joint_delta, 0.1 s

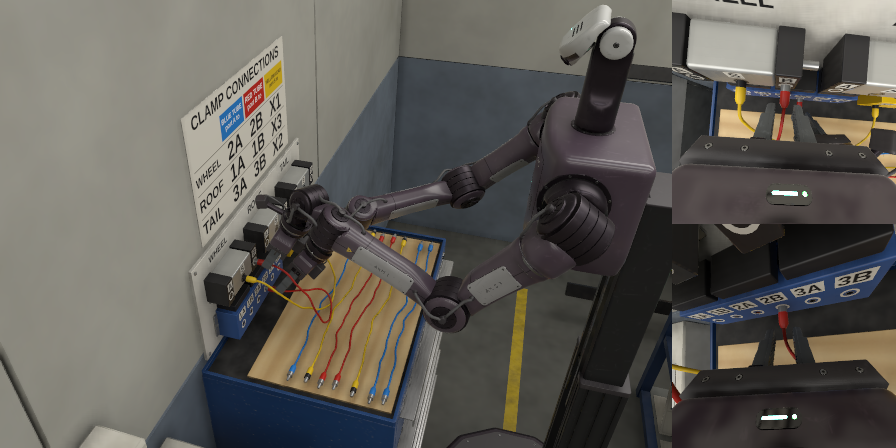R joints 44 -2 -46 57 -21 -49 76, 682 92 90, 58 27 -77, -1 -94 -34, 24. L joints 36 -1 -8 82 -20 -88 28, 690 141 212, 49 -2 -87, -1 -100 1, 24. Torso joints 945. Base. Camera 233 1131 1085, 23 -78 -58, -96 -29 0

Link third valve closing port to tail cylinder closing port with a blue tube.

R442551477646489437544500 L453491513587489455498500
